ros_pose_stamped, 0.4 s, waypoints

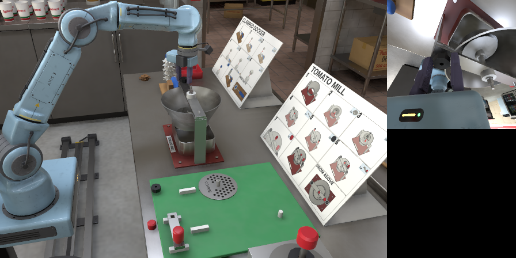R 601 162 193, 0 -1 -100, 65 -76 1, 33. Base. Camera 381 -883 660, 19 83 -53, 98 -22 0
pose: {position: {x: 0.6010, y: 0.1617, z: 0.1931}, orientation: {x: 0.938, y: 0.348, z: -0.002, w: 0.004}}
gripper: {position: 0.0333}
base: {forward: 0.0000, left: 0.0000, turn_left: 0.000}

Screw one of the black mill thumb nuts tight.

pose: {position: {x: 0.6060, y: 0.1739, z: 0.1936}, orientation: {x: 0.699, y: 0.715, z: -0.002, w: 0.001}}
